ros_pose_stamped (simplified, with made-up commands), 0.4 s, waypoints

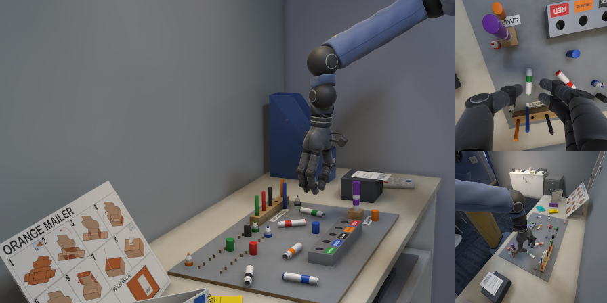R 641 -518 108, 6 2 -100, 52 85 5, 30, tips 0 -27 177, 15 25 178, -15 25 178. Base. Camera 586 1161 603, 18 -96 -23, -98 -18 -3
pose: {position: {x: 0.6415, y: -0.5181, z: 0.1082}, orientation: {x: 0.272, y: 0.962, z: 0.018, w: 0.028}}
gripper: {position: 0.0298}
thumb: {thumb_x: 0.0000, thumb_y: -0.0269, thumb_z: 0.1768}
index: {index_x: 0.0152, index_y: 0.0253, index_z: 0.1781}
middle: {middle_x: -0.0152, middle_y: 0.0253, middle_z: 0.1781}
base: {forward: 0.0000, left: 0.0000, turn_left: 0.000}

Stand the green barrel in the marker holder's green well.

pose: {position: {x: 0.6385, y: -0.5193, z: 0.0511}, orientation: {x: 0.267, y: 0.963, z: 0.020, w: 0.031}}
gripper: {position: 0.0301}
index: {index_x: 0.0152, index_y: 0.0257, index_z: 0.1782}
middle: {middle_x: -0.0152, middle_y: 0.0257, middle_z: 0.1782}
base: {forward: 0.0000, left: -0.0002, turn_left: 0.000}
